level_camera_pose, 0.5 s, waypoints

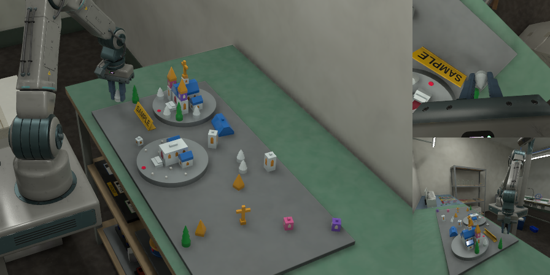R -297 1152 1732, 0 100 0, -94 0 34, 23. Base. Camera 2052, 0 61 79, 100 0 0
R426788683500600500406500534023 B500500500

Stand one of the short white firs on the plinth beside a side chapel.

R452779645500600500410500543000
